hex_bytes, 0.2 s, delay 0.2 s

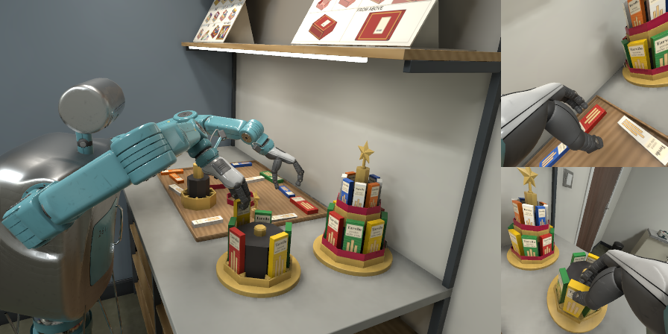R -9 398 889, 34 91 25, 60 0 -80, 11, tips 15 31 124, 21 56 126, 5 58 125. L 146 459 1188, 15 97 -17, -98 12 -16, 61, tips 15 -8 125, 21 -84 125, 4 -85 125. Base. Camera 568, 1 32 95, 100 -3 0

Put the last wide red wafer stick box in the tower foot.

800800800800800800FFF80080080080080080080080080078A6B38DC7A77DC6CA5D8800800800800800800800800800800800800
